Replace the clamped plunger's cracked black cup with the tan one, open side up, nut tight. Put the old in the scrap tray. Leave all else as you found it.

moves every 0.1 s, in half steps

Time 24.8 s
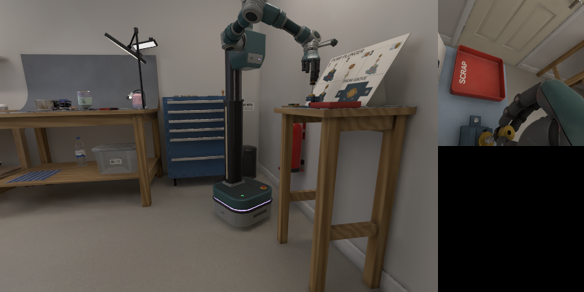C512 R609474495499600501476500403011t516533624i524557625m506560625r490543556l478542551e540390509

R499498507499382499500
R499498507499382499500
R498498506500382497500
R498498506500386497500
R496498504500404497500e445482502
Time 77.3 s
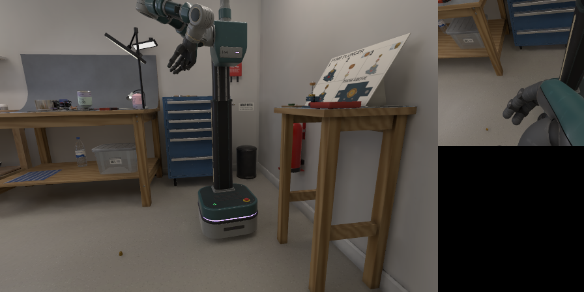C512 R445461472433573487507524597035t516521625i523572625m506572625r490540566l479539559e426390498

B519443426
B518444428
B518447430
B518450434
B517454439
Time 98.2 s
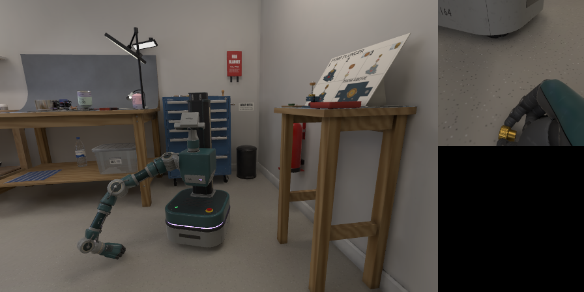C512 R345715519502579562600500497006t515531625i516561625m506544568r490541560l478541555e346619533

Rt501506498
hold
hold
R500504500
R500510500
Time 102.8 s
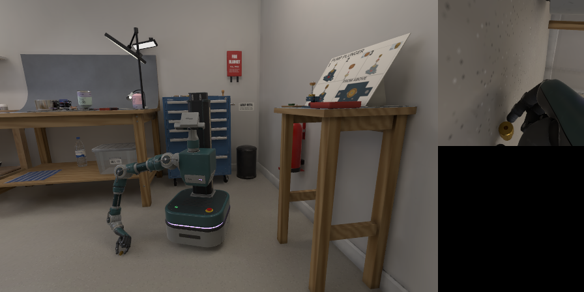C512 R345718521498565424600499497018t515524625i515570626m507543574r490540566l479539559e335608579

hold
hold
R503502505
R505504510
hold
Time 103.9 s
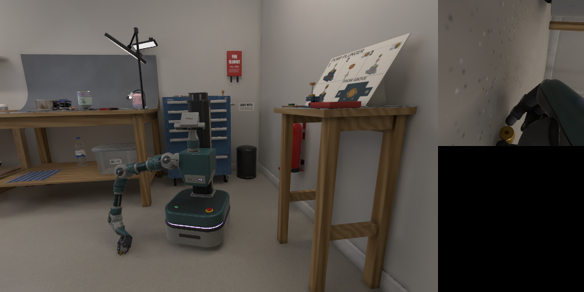C512 R346719522498564423600500497010t515529625i515565626m507543574r490540566l479539559e335608579

Rt500505500i501494500
Rt500505500i501494500
Rt501503499i501496499
R501498501t501507497i501492497m500500498r500501498l500501498
R500496500t501511496i501489496m500500497r500500497l500500497
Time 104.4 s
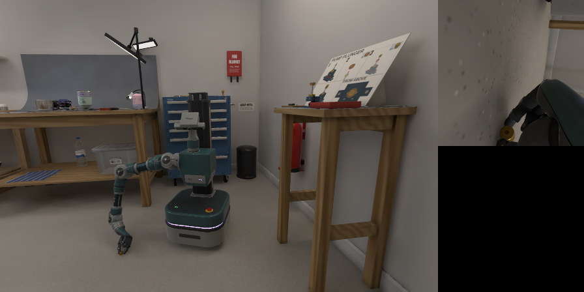C512 R346719522497564423600500496006t515531625i516561626m507543574r490540566l479539559e335608579

R500492500500498500500
R499486499t501510498i502491498m500500497r500500497l501500497
R500482500501498501500t501507499i501494499m500500497r500500497
R500482497516500500500t501505499i501495499m500500497l500501498
R501484496531500498500m500500497r499501498
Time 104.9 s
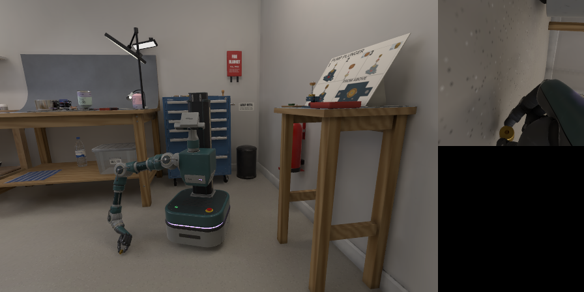C512 R346716523498567426600500497006t515531625i516561626m507543569r491540561l479539555e335604580

R500486494540500498500t500506499i500494498m500501498
R500488494541498499500
R501488493541500499500
R501490493541500499500t500507498i501494498
R500490494542500498500t501506498i501495498
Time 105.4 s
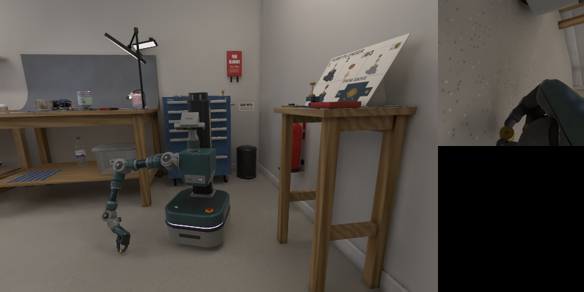C512 R346714522499588453600500498007t515531625i515561626m507544567r490541560l479540554e334599580

R501492493542500498500
R501492493541500499500
R501494493541500499500e498508463
R500494494541502499500
R498494493543502500500
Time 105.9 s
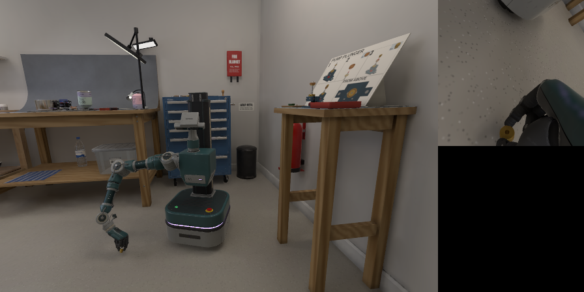C512 R346713521500599487600500498007t516531624i516561625m507544567r490541560l479540554e333601573

R501496493544500499500
R501498490541500499500t500506499i501494499
R501500493541500499500t500505499
R501500493541500499500
R502500491541500499500
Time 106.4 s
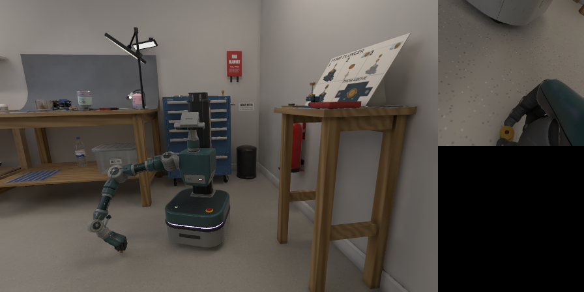C512 R346712521501597523600500498007t515531625i516561626m507544567r490541560l479540554e335606559

R501500493541500499500
R501502493541500499500e524532422
R501504493541500499500
R501504493541500499500
R501504496538500499500
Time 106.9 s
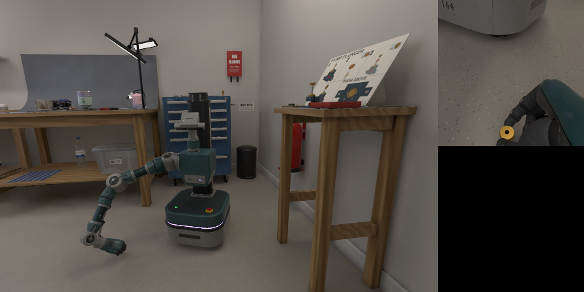C512 R346713520502583556600500497007t515531625i516561626m507544567r490541560l479540554e341615541

R500502497524500500500
hold
R500498500
hold
hold
R500504500
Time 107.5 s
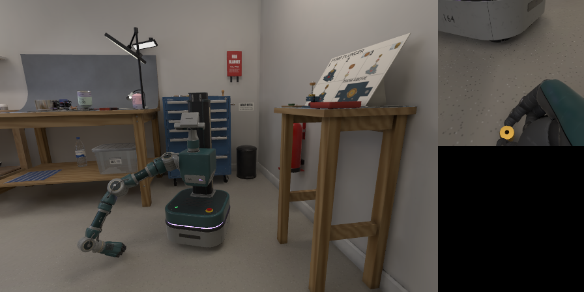C512 R346713520502577564600500497007t515531625i516561626m507544567r490541560l479540554e345619536

R500510500
R501514501
R501510501
R500506500
R500502500500500500500
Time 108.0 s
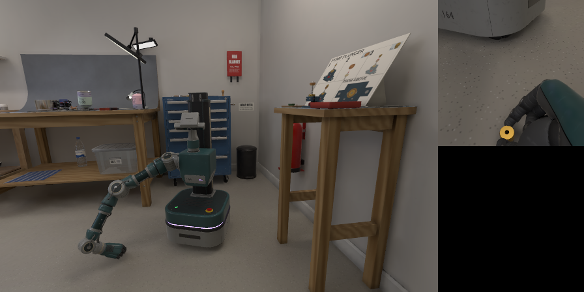C512 R346716520502577564600500497007t515531625i516561626m507544567r490541560l479540554e346621534

hold
R501500499
hold
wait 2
Rt500503499i500497499
Rt499500500i500499500
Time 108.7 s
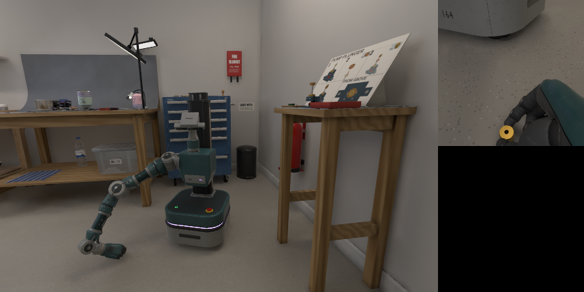C512 R346716520502577564600500497007t515531625i516561626m507544567r490541560l479540554e347622534

Rt500499500i500501500
Rt500498500i500502500
Rt500498500i500503500
Rt500497500i500503500
Rt500493500i499508500m500500502r500500502l500500502
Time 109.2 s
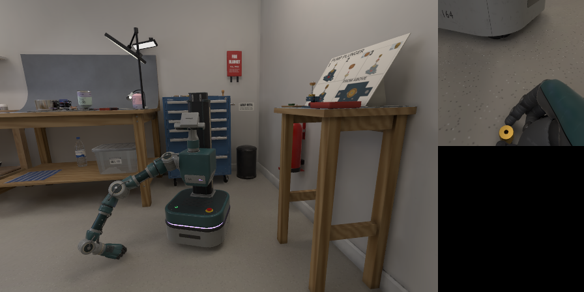C512 R346716520502577564600500497012t515527625i516565626m507544567r490541560l479540554e347622534

Rt500493500i499508500r500499504l500499502
Rm499501503r500499505l501498503
Rm499500502r500499503l501499503
Rm500500502r500500502
Rm500500502
Rm500500502l500501501
Rm500500502
Rl500500501
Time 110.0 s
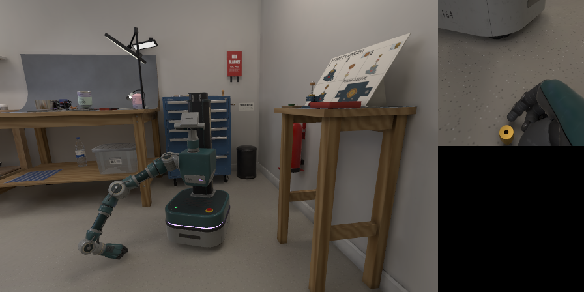C512 R346716520502577564600500497022t515521625i515573626m506544573r490540566l479539559e347622534

Rm500500502
R501494501
R501490501m500499501
R499482501493496499500
R497472503481490497500
R499468504471486496500
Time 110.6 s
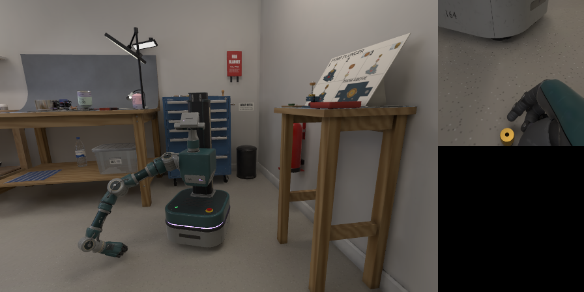C512 R346713520501580560600499500022t515521625i515573626m506543574r490540566l479539560e344617537

R500474506469486496500
R502482507467486498500
R502486507466484496500
R500488506467484495500
R498490506467484495500
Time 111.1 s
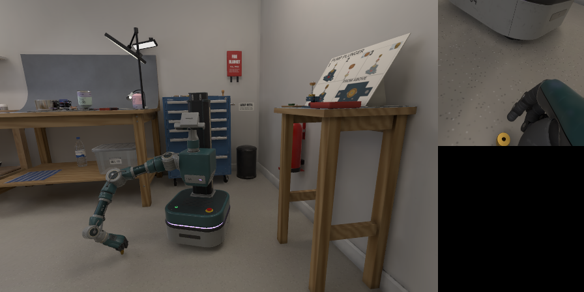C512 R346709521498594535599497515022t515521625i515573626m506543574r490540566l479539560e336607551

R498492509467484495500
R498492509466484496500
R499492507466484496500
R499492507467484495500
R499494507474488496500
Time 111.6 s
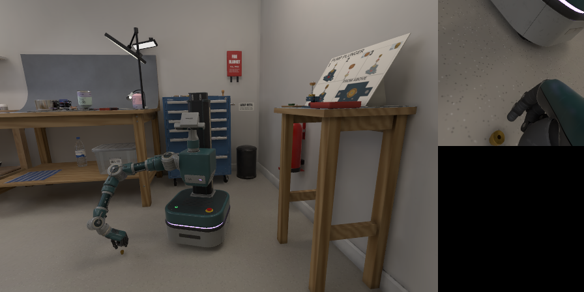C512 R345708522499600504595499530022t515521625i515573626m506543574r490540566l479539560e333602565

R499496504486494498500
hold
R501498499
hold
hold
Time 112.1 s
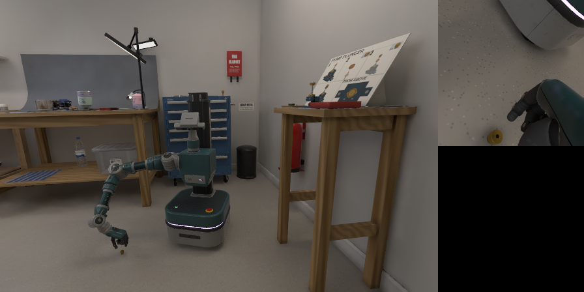C512 R345707522500600500595500532022t515521625i515573626m506543574r490540566l479539560e333601565

Rt500497500i501505500m499500504
Rt500487501i501516501m499503521
Rt500475500i503524500m498524542
Rt500471498i506523499m498555545
Rt500478497i506519497m501555529
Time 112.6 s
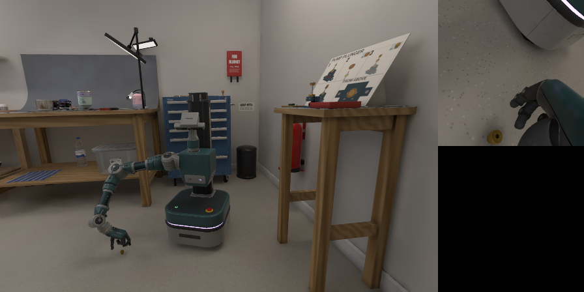C512 R345707522500600500595500532078t515495625i519598626m504577622r490540566l479539560e333601565

Ri506510498m502541510
Rm502518501
hold
hold
R501504501t500506502i500498501m500499500
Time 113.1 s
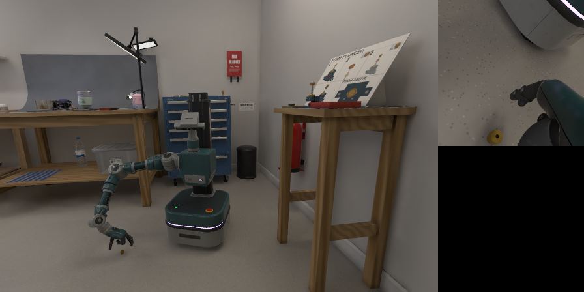C512 R345707522500600500595500532096t515488623i524605624m506606626r490540566l479539560e333601565

R501510501t500513502i500493501m500493500
R500514503t500516502i500489501m500488500
R499514501t500512500i500488500
R499514501t500508499i500489499m500489499
R500512500t500508500i500489500m500489500
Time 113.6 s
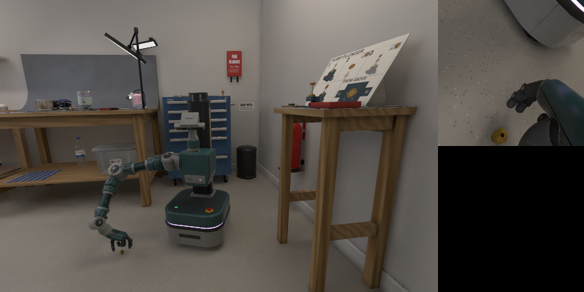C512 R345711522500600500595500532069t515506624i524589625m506591625r490540566l479539560e334603564

R501512501t500512500i500488500m500488500
R500512500t500513500i500487500m500488500
R500514500i500488500m500488500
R500512500t500509500i500493500m500488500
R500512500t500502500i500495500m500495500
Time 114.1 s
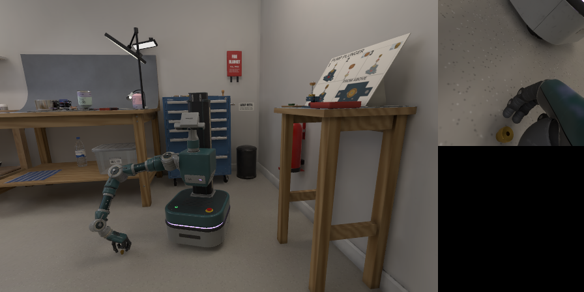C512 R345715522500600500595500532036t515521625i524573625m506573626r490540566l479539560e334605562

R500512500t500503500i500497500m500495500
Ri500499500m500498500
Rt501506499i500497500m500496499r500501499l500500499
Rt500501500i500499500m500499500r500500501l501500500
Rt500501500
Rr500500501
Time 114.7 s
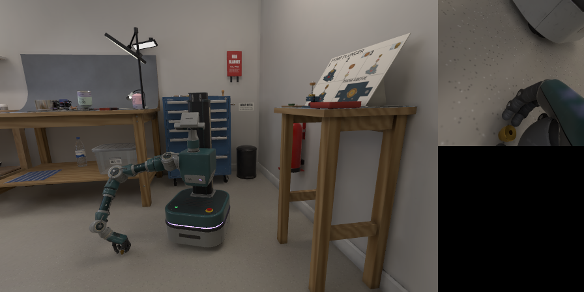C512 R345716522500600500595500532030t515524624i524569625m506569625r490540566l479539560e334606561

R501500499t500505500i500495500m500495500
R501500496
Rt500505500i500495500m500494500
R501498499500502500500t500505500i500495500m500495500
R500498500i500495500m500495500
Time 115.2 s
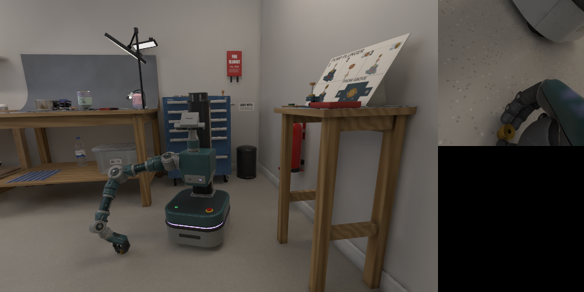C512 R346716521500600500595500531017t515531624i524563625m506562626r490540566l479539560e335606561

Rt500504500i500495500m500494500
R499498501500502500500t499500500i500495500m500499500
Ri500494500
R500498500t500507498i499498499m500497498r500500499
R501494499t502513496i499497498m500494497r500500497l500500498
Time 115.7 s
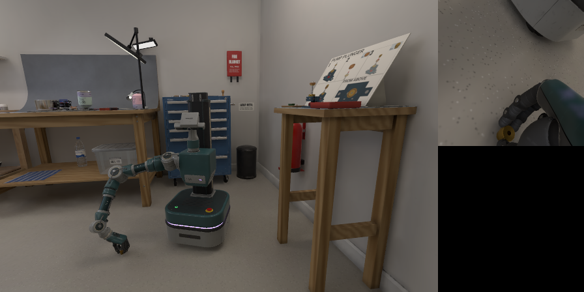C512 R345716521500600500595500530014t515531625i524558626m506561626r490540566l479539560e335606561

R501488499t502511497i499499498m500495498l500500497
R500480500t502511497i499496498m500494498r500500497l501500497
R500474500r500500497l501500497
R500466500t500510498r500500497
R500470500r500500497l500500498
